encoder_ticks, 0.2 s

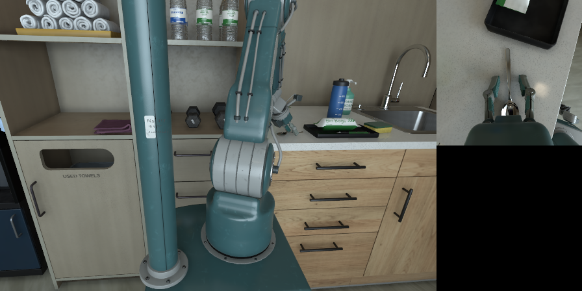R joints 22 25 114 108 -31 107, 484 -292 14, 23 -61 -76, -93 -37 2, 33. Base. Camera -404 93 311, 92 -9 -37, -9 -100 2
2299,2331,3348,3280,1701,3261,33,0,0,2048

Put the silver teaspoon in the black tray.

2300,2330,3350,3274,1705,3269,0,0,0,2048
